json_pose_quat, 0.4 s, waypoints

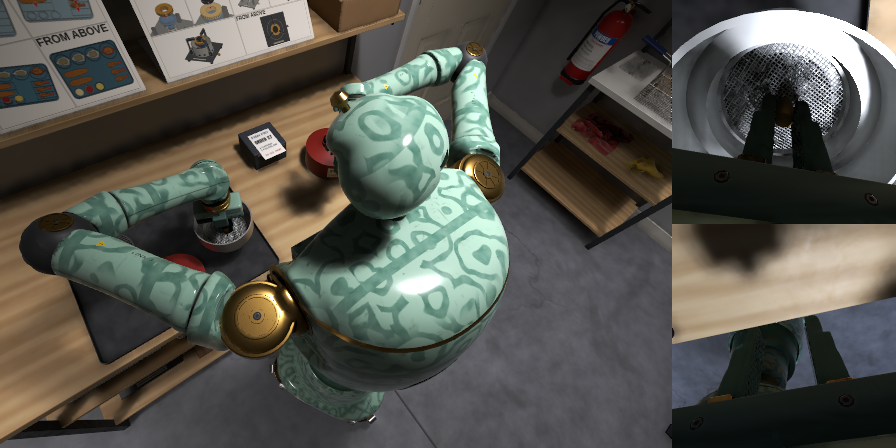R 342 -159 214, -1 0 -100, 0 -100 0, 36. L 412 173 90, -1 0 -100, -34 -94 0, 15. Base. Camera -68 267 900, 35 -38 -86, -59 -80 11
{"right": {"position": [0.342, -0.159, 0.214], "rotation": [0.001, 1.000, 0.000, -0.003], "gripper": 0.036}, "left": {"position": [0.412, 0.173, 0.090], "rotation": [0.000, 0.985, -0.175, -0.003], "gripper": 0.015}, "base": [0.000, 0.000, 0.000]}

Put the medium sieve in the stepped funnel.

{"left": {"position": [0.412, 0.173, 0.086], "rotation": [0.001, 0.985, -0.174, -0.002], "gripper": 0.000}}
